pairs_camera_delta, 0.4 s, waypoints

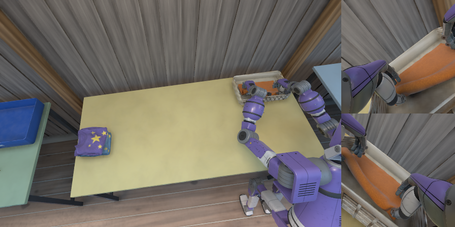R 774 -174 1331, 4 39 92, -21 -90 39, 36, tips 15 22 124, 21 72 125, 4 72 125, -13 73 122. L 568 -172 1341, 5 29 95, 4 95 -30, 36, tips 15 -21 125, 21 -72 125, 4 -72 125, -13 -72 122. Base. Camera 1943, -6 -49 -87

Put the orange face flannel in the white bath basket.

R: position x=+0 y=-3 z=-4 rotation rx=-0.9 ry=+0.1 rz=+0.0 grip=-1 thumb thumb_x=+0 thumb_y=+1 thumb_z=+0 index index_x=+0 index_y=+0 index_z=+0 middle middle_x=+0 middle_y=+0 middle_z=+0 ring ring_x=+0 ring_y=-1 ring_z=+0 | L: position x=+1 y=+4 z=-5 rotation rx=-2.7 ry=+0.3 rz=+0.0 grip=-1 thumb thumb_x=+0 thumb_y=+0 thumb_z=+0 index index_x=+0 index_y=+0 index_z=+0 middle middle_x=+0 middle_y=-1 middle_z=+0 ring ring_x=+0 ring_y=+0 ring_z=+0
